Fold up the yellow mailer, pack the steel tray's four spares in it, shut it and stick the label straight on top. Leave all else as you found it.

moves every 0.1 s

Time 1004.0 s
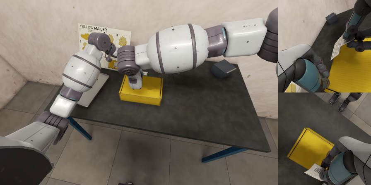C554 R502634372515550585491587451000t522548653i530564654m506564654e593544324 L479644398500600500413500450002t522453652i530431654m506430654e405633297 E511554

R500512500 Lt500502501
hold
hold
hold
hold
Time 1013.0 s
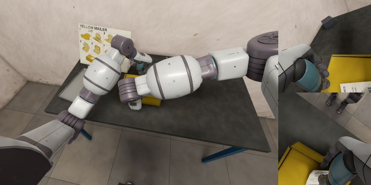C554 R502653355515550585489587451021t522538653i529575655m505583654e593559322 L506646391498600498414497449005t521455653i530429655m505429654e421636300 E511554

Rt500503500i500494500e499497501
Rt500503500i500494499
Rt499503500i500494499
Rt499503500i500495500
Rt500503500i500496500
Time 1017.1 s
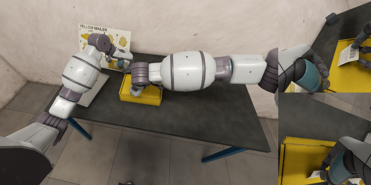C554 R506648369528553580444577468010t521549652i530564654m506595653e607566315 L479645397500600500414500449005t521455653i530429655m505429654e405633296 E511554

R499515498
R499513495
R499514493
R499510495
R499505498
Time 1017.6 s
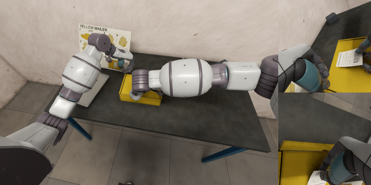C554 R506655368527553580443576469010t521549652i530564654m506595653e606571313 L479645397500600500414500449005t521455653i530429655m505429654e405633296 E511554

hold
Rm500502501
Rm500503501
Rm501505501 L509502497
Rm501506501 L526506491e516508498
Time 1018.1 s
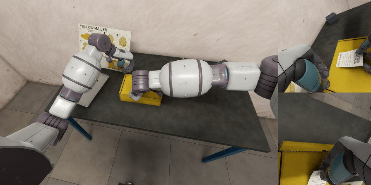C554 R506656368527553580443576469010t521549652i530564654m506594654e606571313 L480645396500600500414500449005t521455653i530429655m505429654e406633296 E511554

R501501500 L540509487500500501500e524511498
L545510485
L543511486499500501500
L538514487499500501500
L528516491
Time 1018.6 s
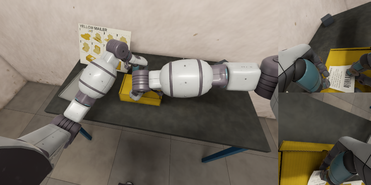C554 R505655368527553580442576469010t521549652i530564654m506595654e606571313 L501651389498600499414497449005t521455653i530429655m505429654e418638296 E511554

L516519495
L506522498
L502522500
L500516500
hold
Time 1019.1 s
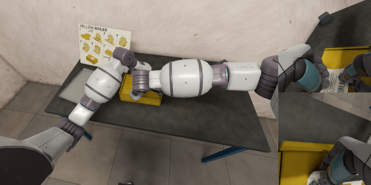C554 R506655368527553580442576469011t521549652i530564654m507596654e607571313 L506660388498600499414498449003t520453653i530430654m505429654e420641293 E511554

L499508499
Lt502503500
Lt502503501
Rt500495500i500503500m500500499 Lt503503501
Rt501496500
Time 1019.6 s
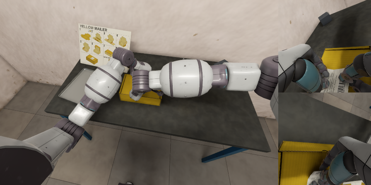C554 R506656368527553580442576469011t521548652i530564654m506595654e607571314 L506660388498600499414498449003t520453652i530430654m505429654e420641293 E511554

Rt502495500m500502499 Lt502498500i500502500m500501500
Rt500494501i500502501m500504501 Lt502494499i500504499m500502500
Rt498493501i500499500 Lt502494498
Rt498493501i500497500m501504501 Lt501497499
Rt498494500i500497499m502505501 Lt500506501i500497501m500498501
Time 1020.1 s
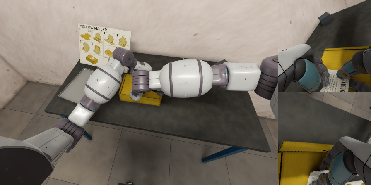C554 R505656368527553580442576469021t521539653i530566654m506594653e606571313 L506660388499600499414499449000t521449651i530432654m505432654e420641293 E511554

Rt498494500i500497499m502505501 Lt500506502m500497501
Rt498494500 Li500496501
Rt499496500m501505501 Lm501497501
Ri500501501m500505501 Lt500504501i500496501
Ri500502501m499505501 Lt500505502m500497502
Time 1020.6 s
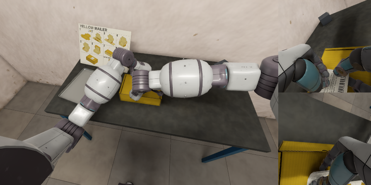C554 R506655368527553580442576469028t519532653i530564654m507595654e607571314 L506660388499600499414498449000t521451652i530431654m506430654e420641293 E511554

Ri500503501 Lt500506502i501496502
Rm499505501 Lt500507502
Ri500503501 Lt500508502i501495502m500497502
Ri500501500m500504500
Lt500508502
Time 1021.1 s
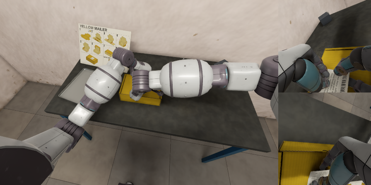C554 R506655368527553580443576469030t519532653i530568655m506596654e607571314 L506660388498600499414498449002t521452653i530431654m506430654e420641293 E511554

Rm501503500 Li500494502m500496502
R499501500i500498499 Lt500509502
R498501496i500496499m502503500e498498502
R498502491i500495498e499499501 Li500493502
R498502488 Lt501510501m499496501
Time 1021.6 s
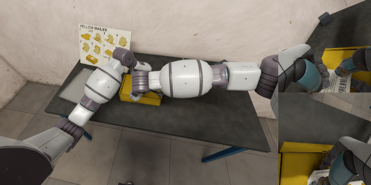C554 R505655367527553581443576470029t519532653i530567655m507595653e606571314 L506659388498600499414498449003t521454653i530430655m506429655e420641293 E511554

R497501485i499495498m501504501 Lt501509501
R497501485i499496499m500505501 Lt500503500
R497501486 Lt500499500
R498502491i500499500m499506501 Lt500498500m500499501
Ri501502501 Lt500496499
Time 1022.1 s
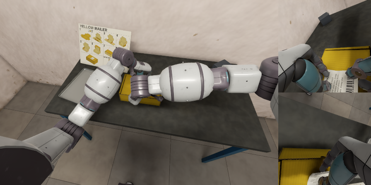C554 R504655361527553581442576470026t519531653i529562653m506594653e607572313 L506659388499600499414498449013t522462654i530429655m505427655e420641293 E511554

Ri501503501 Lt500495499m500501500
Lt500495499
Rm500501500 Lt499496500i500494501m500501500
Rm501499500 Lm500502500
R500498502m501498500
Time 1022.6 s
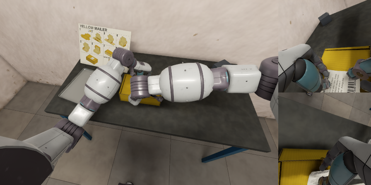C554 R504655360527553580443576469029t519532653i530565654m506597654e607572313 L506660388499600499414499449007t522456654i530429654m505428655e420641293 E511554

R501494502m502497500
R501490503t500499500i500501500m501498500 Lm501501500
R501490503t500497500i500503500m499500500
R500493503t500496500 Li500496502
Rm499501501
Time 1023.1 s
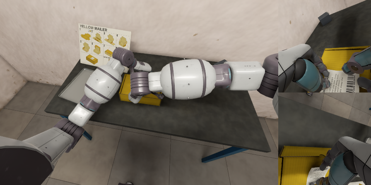C554 R505651361527553581443576469030t519530653i530567654m507595654e607569314 L506660388498600499414498449005t522455654i530428654m506430655e420641293 E511554

Rt500498500i500502501 Lt500499499
Li500495501
Rt500499500i500501500
Ri500501500 Lt500501500
L499508500m499499500
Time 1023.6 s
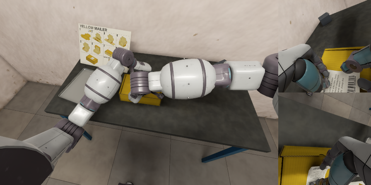C554 R505651361527553580443576469035t519527653i530569655m506596655e607569314 L506660388499600499414499449004t522454653i530429654m506430655e420641293 E511554

R500501502
hold
hold
R500501499
R499500497 Li500495502
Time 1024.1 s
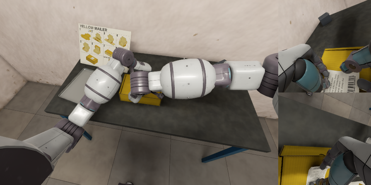C554 R505651361527553580443576469035t519527653i530570655m506596655e607569314 L506660388499600499414499449005t521455653i530429654m505429654e420641293 E511554

R499500496
R499500497
R500500498
hold
hold
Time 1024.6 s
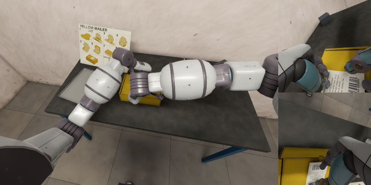C554 R504650360527553581443576469035t519527653i530570655m506596655e607569314 L506660388499600499414499449005t521455653i530430655m505429655e420641293 E511554

Li500494502
R499503500500499499500t503503501i500497500m500498500
R497509492499495495500t503506501i500494500m500495500
R495516484498490490500t502507500m500495500
R494520480498487487500t501507500m500495500
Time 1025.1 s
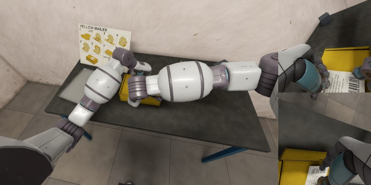C554 R503654356525552582451580464026t521532654i530566655m506592655e604569315 L506660388499600499414499449005t521455653i530430655m505429655e420641293 E511554

R495521480498486486500t500507499m500495499
R496524485497487486500m500495500e477497512
R498526492497488487500t500505500m500495500 L499507500
R499527500498488488500t500504500m500496500 L499504500i501493501
R500527503498489489500t500504500m500495500 L499499500
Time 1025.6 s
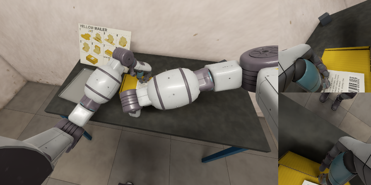C554 R501664350518550585479586454015t521539653i530564655m506585655e593569321 L506659388499600499414499449005t521455653i530429655m505429655e420641293 E511554

R501522506498493492500t500505500m500495500 L500493500
R502516506499496496500m500495500e496511498 L500488500i500497501
R501509504t500504500m500495500e502511495 L500491500i500504499
Rt500503500m500495500e502508497 Li499506499
Rt500504500m500495500
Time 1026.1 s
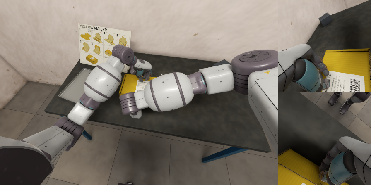C554 R502673352514549586492587451003t522547653i530564655m506577655e590573320 L506656388498600499414498449007t521455653i530427655m505429655e420640294 E511554

Rt500503500m500495500
Rt500504500m500495500
Rm500495500
R500501498m500495500 L500501499
Rm499495500
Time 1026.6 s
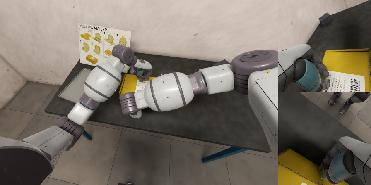C554 R502673352514550586492587451000t522549653i530565655m506569655e590573320 L506656387498600499414498449005t521455653i529429655m505429655e420640294 E511554

Rt500501500m499498500
R500501499t500505498i500496498m500500499
hold
Rt500505499
Ri499497499 L499500493500502500500
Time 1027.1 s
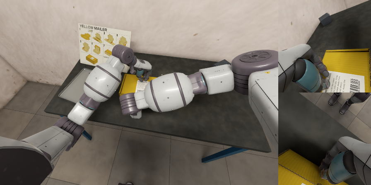C554 R502673351514550586492587451000t521551653i530565655m506568654e591573320 L506656387498600499414498449005t521455653i529429655m505429655e420640294 E511554

L497500482500505500500
Rm500499500 L495500473500507500500e489505486
L494500469500508500500e488505484
L494500470499508500500
L495502473499507500500
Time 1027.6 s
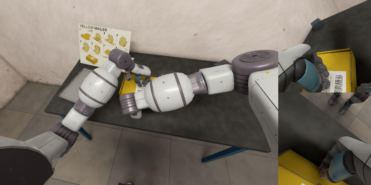C554 R502673351514550586492587451000t521551653i530566655m506567654e591573320 L504655375498600500408498460005t521455653i529429655m505429655e414642287 E511554

L497506480499506500500
L498511489
L499513497
Rt500503499i500496499 L500515499
L500511500
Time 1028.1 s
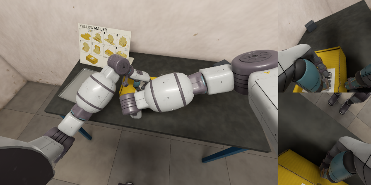C554 R502673351514550586492587451000t521551653i530566655m506567654e590573320 L503660369498600499406498465005t521455653i529430655m505429654e411643283 E511554

hold
Rt500502499 L499507499
Ri500497499 Li501499500m501499500
hold
L500502501t500505501i501494501m501494501
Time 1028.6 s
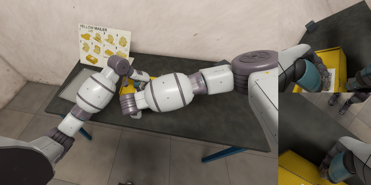C554 R502673351514550586492587451000t521551653i530566655m506567654e590573320 L503660369499600499407498464004t522455653i530430654m506429654e411643283 E511554

L501492505500499501500t500510501i500489501m500490501
L502487510500498501500t500515500i500484500m500485500
L502489514500497500500t500512500i500487500m500488500
L503496517500496500500t500506500i500494500m500494500
Rt501503499 L503500520500495500500i500499500
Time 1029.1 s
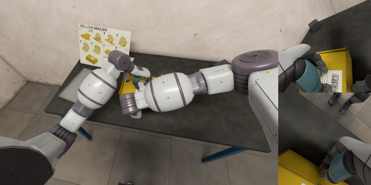C554 R502673351514550586492587451000t521551653i530565655m506567654e590573320 L503656374498600499408498461034t522469653i530414655m506414654e413642287 E511554

L504499522500495500500m499501500e513498510
L503499520500496500500e512498509
L503500516500496500500
L502500516501496501500
L502503512501497500500
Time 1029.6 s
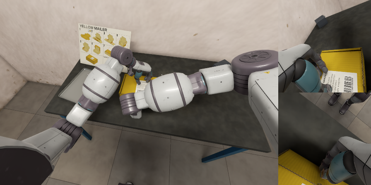C554 R502673351514550586492587451000t521551653i530566655m506567654e590573320 L505656385498600498412497453034t521469654i530415654m505415654e419640293 E511554

Rt500503499 L501508506
L500512501
L500511499
L500509496
L498507490500501501500
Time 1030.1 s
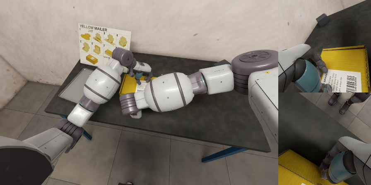C554 R502673352514550586492587451000t521551653i530566655m506567654e590573320 L506660386499600499412498452034t521469654i530415654m505415654e419641292 E511554

L498507488499502501500
L498507492m501500500
Li500501501m501501500
hold
Lm501502500
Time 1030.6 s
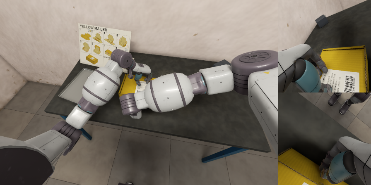C554 R502673351514550586492587451000t521551653i530566655m506567654e590573320 L505660384499600500412499453035t522469654i530415655m505413655e418642290 E511554

L499507494499501502500m502503500
R502500501 L498506488499503502500
R504500501t501504499i500496498 L497506482499504502500i500502500m502504499
R506500502t501506498i500494498m500499500 L496506479498504502500m502507499
Rt502506498i500493497m500498499 L497507477m502511498
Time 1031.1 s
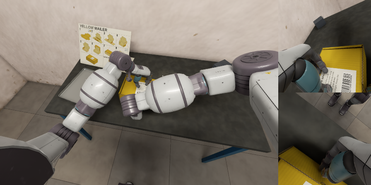C554 R502673350514550586492587451000t520557651i531567656m506567654e591573320 L504659379499600502410500455040t522469654i530416655m504403657e415642287 E511554

R504500506m500498499 L497508477497504502500i500499500m503516497
Rt502501499 L497509477m504521495
L496509476496505502500m505527493
Rt502497501i499492497m500497499 L496510476m506532492e494503489
Rt502494502i499491498m500498499 L496510475495505502500m507536491e494503490
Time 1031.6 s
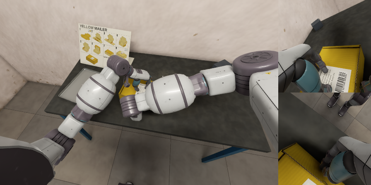C554 R502673348513551585491586449000t519561648i531569656m506569654e592573320 L503659372500600504410502457046t521469654i530415655m498391658e411644282 E511554

L497510477m509542489e494501493
Rt502495503 L497509484495505503500m508542486e496500498
Lt500498499i501504499m503517493e499498502
Rt503498502 Lt499500500i501499500m499497501
Rt503499501i499494497m500498499 Lm498484507
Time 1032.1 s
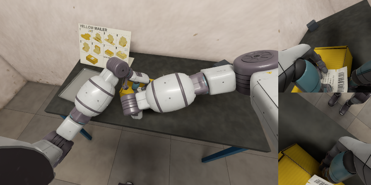C554 R503673350514550585492587451000t519559650i531567656m506568654e592573320 L502660367499600500408499461028t521468653i530416654m507425651e410644279 E511554

Rt503500501i499493497 Lt500501500i500499500m498488505
R502501501 L499504499t500498500i500501501m499497503
R500501492t503492503i499500499m500504500 L499498499t500494500i500505500m500503501
R497502481t502478504i500513500m500514501 L500491500t500493500i500509500
R495501473t503477503i500520501m500513500 L501485505499499501500t500494500i500506500m500505500
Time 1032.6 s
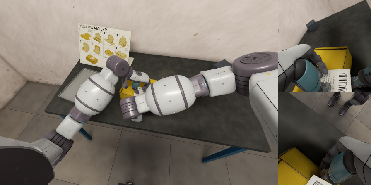C554 R502673345514550586492587451007t521546653i531573655m505576655e592574319 L502658366498600499408498461022t521463653i530422655m506421654e410644280 E511554

R495498473t501476501i499517499m501516500 L502481510500498500500t500495500i500505500m500505500
R495492478i499511499 L503483519500496500500t500499500i500501500m500501500
R496485485 L505486526500495500500t501486496i500510497m500504498
R497479494m500502500 L506486530500495500500t500499500i500502500m500501500
R498478502 L505486529500495500500t500494498i500504499m500502499
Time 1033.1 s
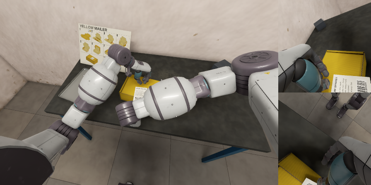C554 R500667337514550586492587451039t521528653i530588655m506588654e591574320 L504650377498600499411498455006t522454652i530429653m506426653e415640290 E511554

R500483511 L505486528500494500500t501489497i500507498m500504499
R502490515 L505488526500495500500t500503501i500498501m500500501
R502496511 L503493516500497501500
hold
hold
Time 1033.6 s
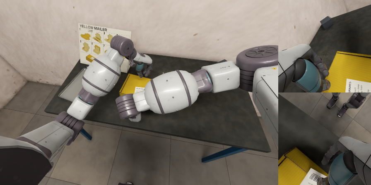C554 R500662342514550586492587451040t521528653i530588655m506588654e592569320 L505645387497600498414497449011t522457653i530427655m506426655e420637298 E511554

hold
hold
R500500501500501500500
R499495506499507500500
R498489512499512500500
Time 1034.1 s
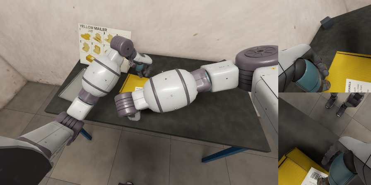C554 R500661343517550585490587451040t521528653i530588655m506588654e591569321 L505645387497600498414497449012t521458653i530426655m506426655e420637298 E511554

R497491514500511500500
R497497514500507500500
R498500513500504500500
R499500514
R498500514500502500500
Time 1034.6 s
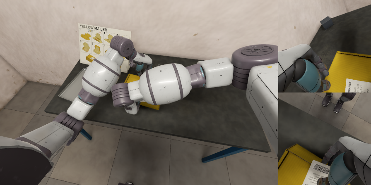C554 R500658351528550582484587452040t521528653i530588655m506588654e588569322 L505645387497600498414497449012t521458653i530426655m506426655e420637298 E511554

R498500513500503500500 L500500500
R498500508
hold
hold
hold
